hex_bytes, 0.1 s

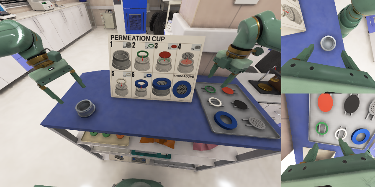R 364 302 365, -1 100 -2, 32 -1 -95, 67. L -281 296 276, 36 91 -20, -51 1 -86, 90. Base. Camera 1308, 0 74 68, 100 0 0

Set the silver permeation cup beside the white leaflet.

86B7B58718067FA8D26497FA80482D8018007EF2E9800800800
